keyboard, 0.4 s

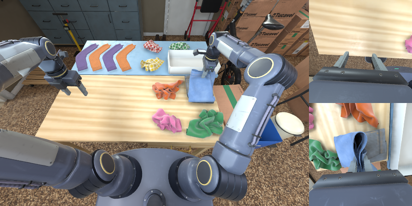R 303 548 561, 0 100 0, 11 0 99, 18. L -364 457 350, 1 100 0, 100 -1 -4, 72. Base. Camera 1528, 0 84 54, 100 0 0

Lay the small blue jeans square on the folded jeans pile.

R> d2 f20 w25 q1 x7
